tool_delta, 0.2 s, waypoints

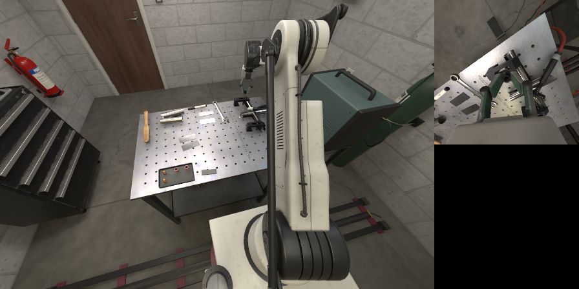R 188 560 868, 0 100 0, 99 0 -17, 19. Camera 671, 0 80 60, 100 0 0

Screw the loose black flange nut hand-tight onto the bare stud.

R499500510500500500481
